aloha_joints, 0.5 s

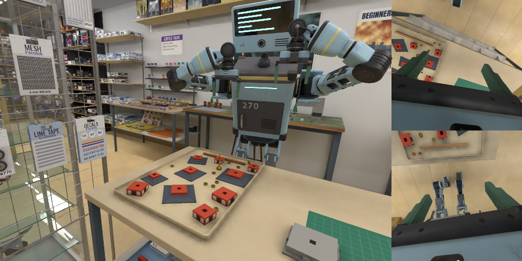R joints 119 35 -57 128 -66 115 -81, 334 -146 314, 0 0 -100, 0 -100 0, 110. L joints 133 34 -60 118 123 -115 96, 336 145 390, 0 0 -100, 0 100 0, 110. Torso joints 403. Base. Camera 1330 130 386, -89 -39 -25, -41 91 3
[2.329, 0.589, -1.052, 2.063, 2.153, -2.013, 1.674, 1.00, 2.073, 0.605, -0.992, 2.238, -1.152, 2.012, -1.405, 1.00, 0.403, 0.000, 0.000, 0.000]

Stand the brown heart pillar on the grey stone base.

[2.331, 0.588, -1.052, 2.064, 2.155, -2.013, 1.676, 1.00, 2.073, 0.607, -0.990, 2.240, -1.151, 2.012, -1.405, 1.00, 0.403, 0.036, -0.065, -0.268]
